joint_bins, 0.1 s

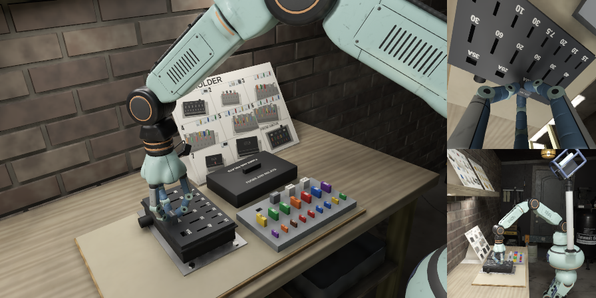R joints -37 48 78 -1 52 -146, 460 363 88, -6 1 -100, -100 -7 6, 10, tips 0 -10 144, 12 7 146, -12 7 146. Torso joints 306. Base. Camera -175 546 555, 80 -41 -44, -48 -87 -6

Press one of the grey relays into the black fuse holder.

128 126 129 128 129 128 50 128 128 128 128 128 128 128 128 128 128 128 128 128
